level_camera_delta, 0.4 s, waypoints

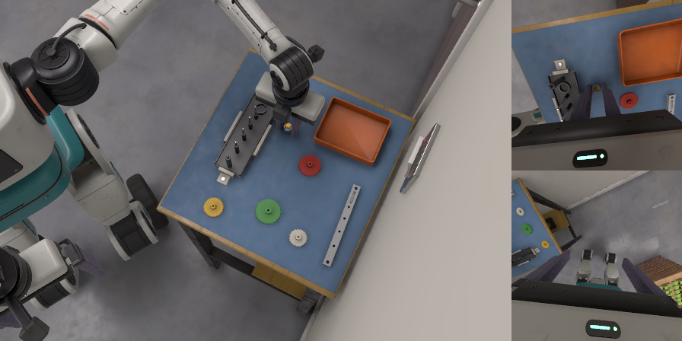R -328 850 88, 0 100 0, -85 0 -53, 128. L 37 1126 474, 0 100 0, 89 0 -46, 24. Base. Camera 1950, -3 95 31, 100 3 0

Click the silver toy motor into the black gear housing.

R500500500 L500493500501499500476 B500500500
